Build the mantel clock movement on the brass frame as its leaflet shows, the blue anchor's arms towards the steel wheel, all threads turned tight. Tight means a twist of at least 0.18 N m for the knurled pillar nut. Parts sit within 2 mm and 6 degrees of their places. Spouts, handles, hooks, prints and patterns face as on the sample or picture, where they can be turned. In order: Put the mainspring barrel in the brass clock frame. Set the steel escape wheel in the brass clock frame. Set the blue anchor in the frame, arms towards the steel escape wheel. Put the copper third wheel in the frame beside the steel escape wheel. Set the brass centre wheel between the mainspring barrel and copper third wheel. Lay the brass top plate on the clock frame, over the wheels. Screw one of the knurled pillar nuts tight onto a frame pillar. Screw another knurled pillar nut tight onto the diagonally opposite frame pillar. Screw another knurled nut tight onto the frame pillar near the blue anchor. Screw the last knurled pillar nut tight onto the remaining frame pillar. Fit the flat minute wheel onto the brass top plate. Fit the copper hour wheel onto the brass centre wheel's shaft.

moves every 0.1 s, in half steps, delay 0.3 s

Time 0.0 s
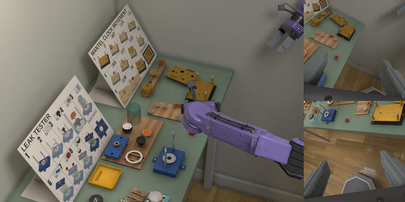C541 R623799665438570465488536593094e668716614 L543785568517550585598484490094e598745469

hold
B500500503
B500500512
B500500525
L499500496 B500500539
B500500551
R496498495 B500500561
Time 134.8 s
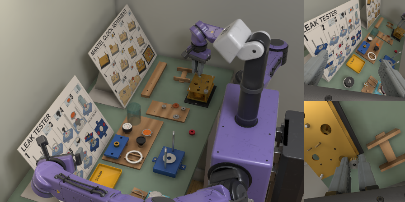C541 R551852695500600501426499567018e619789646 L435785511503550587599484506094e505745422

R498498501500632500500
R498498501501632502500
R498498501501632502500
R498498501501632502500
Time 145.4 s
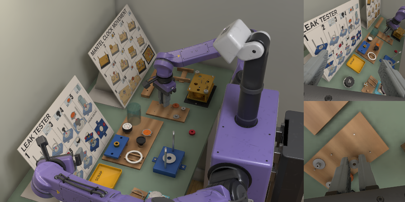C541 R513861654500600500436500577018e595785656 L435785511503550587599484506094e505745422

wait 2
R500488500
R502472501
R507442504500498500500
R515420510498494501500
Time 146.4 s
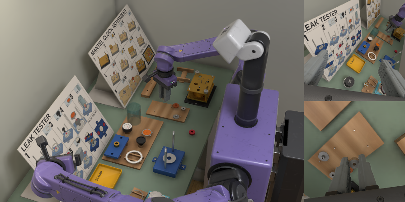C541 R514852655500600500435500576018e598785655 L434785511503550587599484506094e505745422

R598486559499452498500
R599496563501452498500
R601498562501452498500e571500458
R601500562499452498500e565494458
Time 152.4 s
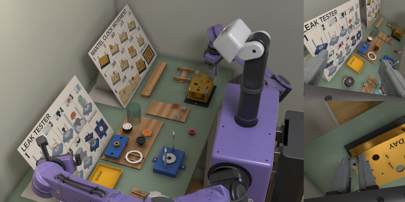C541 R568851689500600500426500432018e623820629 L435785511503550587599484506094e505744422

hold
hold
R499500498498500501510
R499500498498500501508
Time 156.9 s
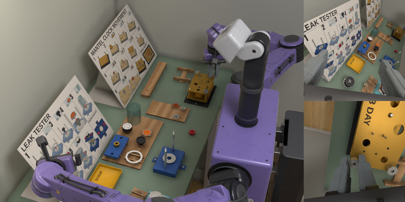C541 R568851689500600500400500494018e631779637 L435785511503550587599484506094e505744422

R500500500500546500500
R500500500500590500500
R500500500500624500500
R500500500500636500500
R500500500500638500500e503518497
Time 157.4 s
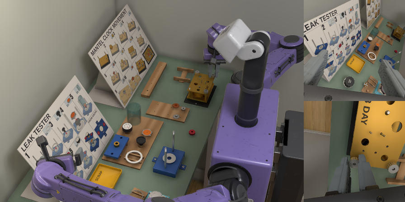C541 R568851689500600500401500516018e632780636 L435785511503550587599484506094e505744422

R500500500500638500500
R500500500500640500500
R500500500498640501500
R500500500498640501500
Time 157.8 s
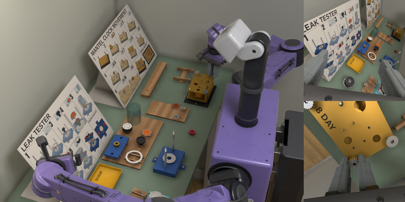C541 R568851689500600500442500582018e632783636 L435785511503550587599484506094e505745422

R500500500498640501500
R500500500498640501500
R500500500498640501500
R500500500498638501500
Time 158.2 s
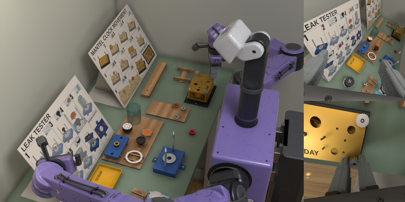C541 R568851689499600500511500599018e632787635 L435785511503550587599484506094e505745422

R500500500498638501500
R500500500498640501500
R500500500498640501500
R500500500498640501500
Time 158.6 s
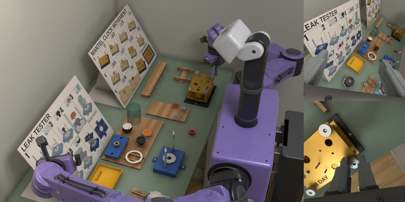C541 R568851689500600501585500552018e632794634 L434785511503550587599484506094e505745422

R500500500498640501500
R500500500498640501500
R500500500498640501500
R500500500500638500500
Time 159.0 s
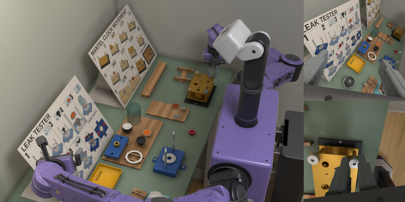C541 R568851689500600500598500483018e632798634 L434785511503550587599484506094e505745422

R500500500500638500500
R500500500500638500500
R500500500498640501500
R500502500498640501500
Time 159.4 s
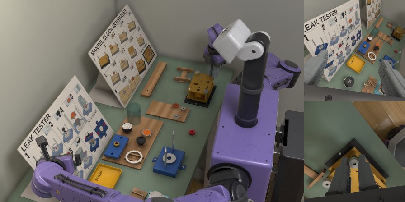C541 R568851689500600500554500416018e630805633 L434785511503550587599484506094e505745422

R500502500498640501500
R500502500498640501500
R500502500498632501500
R499502498498594501500
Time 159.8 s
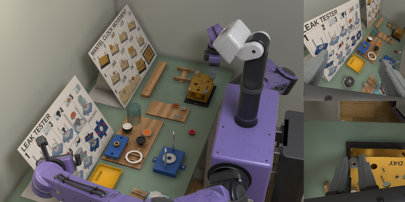C541 R568851689500600500476500403018e627812631 L434785511503550587599484506094e505745422

hold
hold
hold
hold
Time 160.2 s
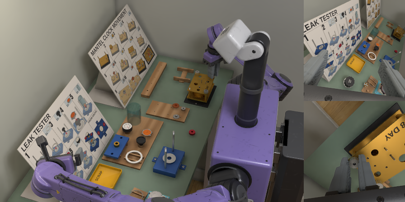C541 R568851689500600500419500441018e624819630 L434785511503550587599484506094e505745422

R499502498498500501510
R499502498498498501509
hold
hold
R501498502501476502500
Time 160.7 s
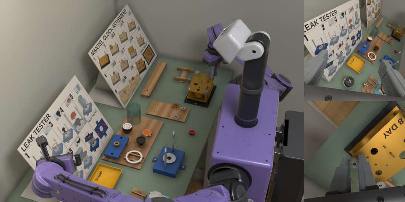C541 R568851689500600500417500444023e623819630 L435785511503550587599484506094e505745422

R501498502501432502500
R500498500502392501500
R502500499502368499500
R500500500502362499500
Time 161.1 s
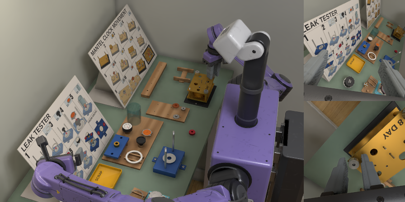C541 R568852689500600500419499441027e623819630 L435785511503550587599484506094e505745422

R500500500500360500500
R500500500500360500500
R500500500501362502500
R500500500501362502500
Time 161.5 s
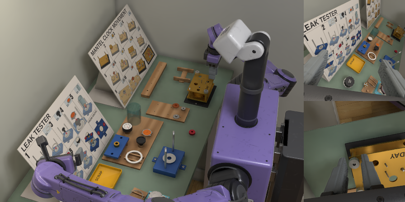C541 R568852689500600500475500403027e627813631 L435785511503550587599484506094e505745422

R500498500501362502500
R500498500502360499500
R500500500502360499500
R500500500502360501500
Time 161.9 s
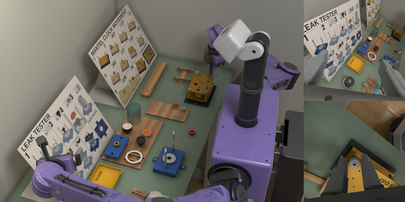C541 R568852689499600500553500415027e630806633 L435785511503550587599484506094e505745422

R500500500501362502500
R500498500501362502500
R502498499500362500500
R502500499500360500500
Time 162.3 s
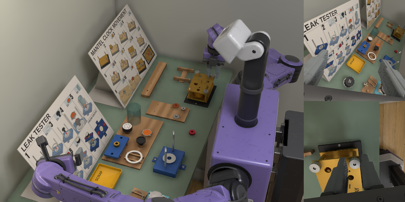C541 R568852689500600500598500482027e631799634 L434785511503550587599484506094e505745422

R500500500500360500500
R500500500501360502500
R500500500501362502500
R500500500501362502500
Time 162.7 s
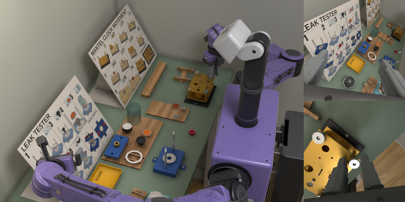C541 R568852689500600500581500559027e632793635 L435785511503550587599484506094e505745422

R500500500500360500500
R500498500502360501500
R500500500500360500500
R499500498501360502500
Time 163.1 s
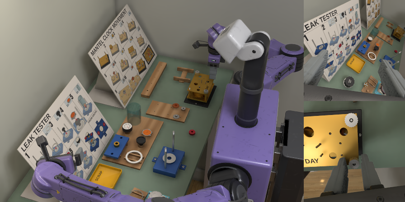C541 R568852689499600500502500600027e632786636 L435785511503550587599484506094e505745422

R500500500500360500500
R500500500500362500500
R500498500500362500500
R500500500500386500500
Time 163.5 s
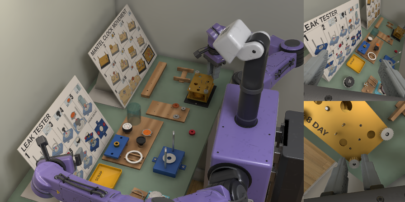C541 R568852689500600500435500576027e632783636 L435785511503550587599484506094e505745422

R500500500501428502500
hold
hold
hold
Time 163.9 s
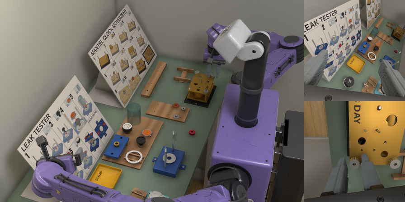C541 R568852689500600500400500502027e631779637 L434785511503550587599484506094e505745422

hold
R500500500500500500473
hold
hold
hold
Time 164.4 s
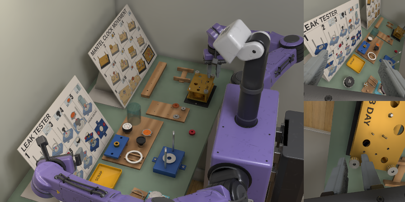C541 R568852689499600500400499494027e631779636 L435785511503550587599484506094e505745422

R500500500500524500500
R500500500500568500500
R500500500499610498500
R500500500499632498500
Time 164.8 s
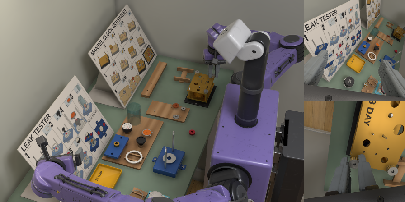C541 R568852689499600500400499494018e631779636 L435785511503550587599484506094e505745422

R500500500499638498500
R500500500499638498500e503516497
R500500500499640498500
R500500500498640499500
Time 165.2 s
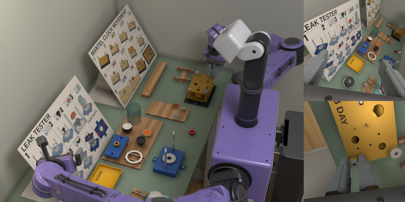C541 R568852689499600500415499552018e632781636 L435785511503550587599484506094e505745422

R500500500498640501500
R500500500498640501500
R500500500498640501500
R500500500498640501500
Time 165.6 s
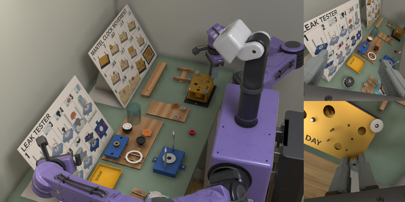C541 R568852689500600500480500598018e632785636 L435785511503550587599484506094e505745422

R500500500498638501500
R500500500498638501500
R500500500498640501500
R500500500498640501500
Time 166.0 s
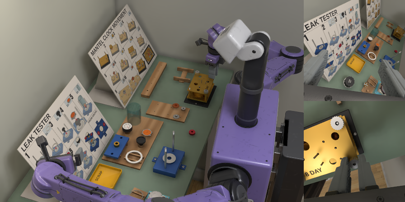C541 R568852689499600500558500581018e633790635 L434785511503550587599484506094e505745422

R500500500498640501500
R500500500498640501500
R500500500498640501500
R500500500498640501500
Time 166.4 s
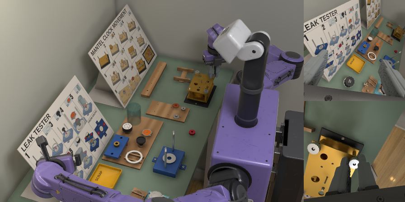C541 R568852689500600500600500503018e632797634 L434785511503550587599484506094e505745422

R500500500498638501500
R500500500500638500500
R500502500500638500500
R500502500500640500500
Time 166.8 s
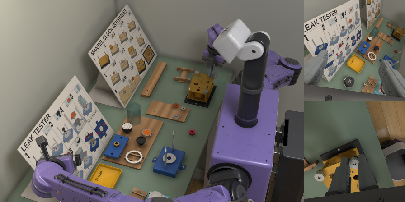C541 R568852689500600500577500436018e631802633 L434785511503550587599484506094e505745422

R500502500498640501500
R500502500498640501500
R500502500498640501500
R500502500498642501500
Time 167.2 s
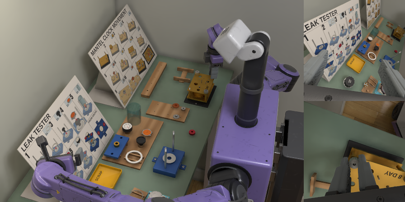C541 R568852689500600500507500400018e629809632 L434785511503550587599484506094e505745422

R500502500500618500500
R498502501500576500500
hold
hold
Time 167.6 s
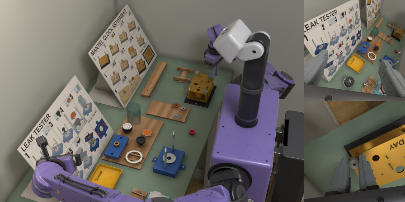C541 R568852689499600500427499432019e624818630 L435785511503550587599484506094e505745422

hold
hold
R499502498498500501510
R499502498498500501509
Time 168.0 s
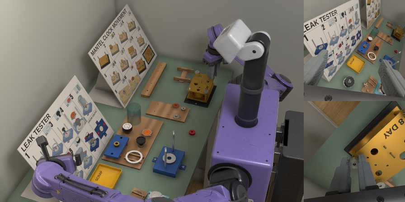C541 R568852689499600500418500443018e624819630 L435785511503550587599484506094e505745422

hold
hold
R500498500500476500500
R500498500502432499500
R500498500502390499500
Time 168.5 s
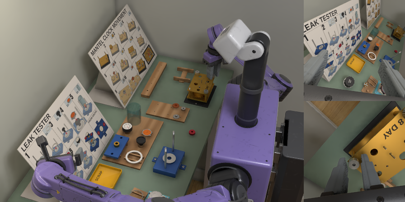C541 R568852689499600500417499443027e624819630 L434785511503550587599484506094e505745422

R500500500500368500500
R500500500500362500500
R500500500501362502500
R502500499501360502500
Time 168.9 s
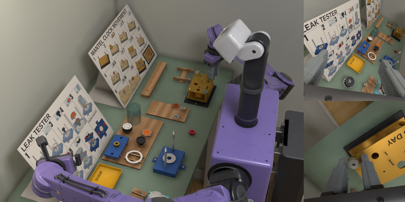C541 R568852689500600500439500421027e625817630 L435785511503550587599484506094e505745422

R500498500501360502500
R500498500502360501500
R500500500502362501500
R500500500502362499500
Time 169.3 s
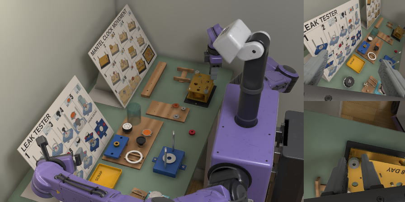C541 R568852689499600500515500401027e629809632 L435785511503550587599484506094e505745422

R500500500500362500500
R500500500500360500500
R500500500501360502500
R502500499501360502500
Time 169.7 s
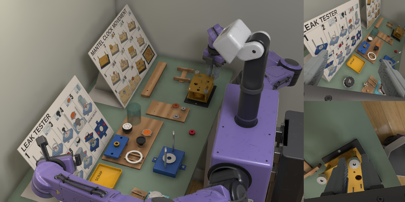C541 R568852689500600500588500452027e631800634 L435785511503550587599484506094e505745422

R502498499501362502500
R502498499502362499500
R500500500502362499500
R498500501502360499500
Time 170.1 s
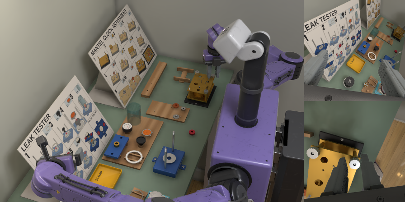C541 R568852689499600500595501532027e632794634 L435785511503550587599484506094e505745422

R498500501501360502500
R500498500501360502500
R502500499500362500500
R502500499500362500500
